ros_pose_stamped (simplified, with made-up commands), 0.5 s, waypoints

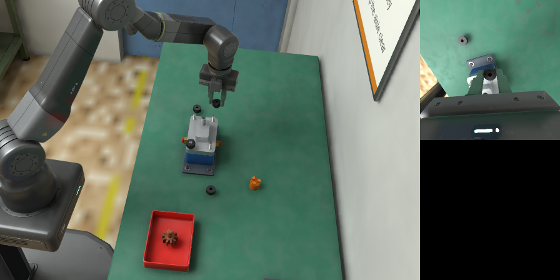R 528 387 136, 1 1 -100, 99 -13 1, 27. Base. Camera 591 -696 1175, -4 66 -75, 99 14 6
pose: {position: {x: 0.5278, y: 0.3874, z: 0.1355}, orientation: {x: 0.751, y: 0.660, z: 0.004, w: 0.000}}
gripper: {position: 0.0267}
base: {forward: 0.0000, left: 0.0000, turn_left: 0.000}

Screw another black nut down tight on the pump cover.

pose: {position: {x: 0.5257, y: 0.3517, z: 0.1476}, orientation: {x: 0.521, y: 0.854, z: 0.003, w: 0.003}}
gripper: {position: 0.0002}
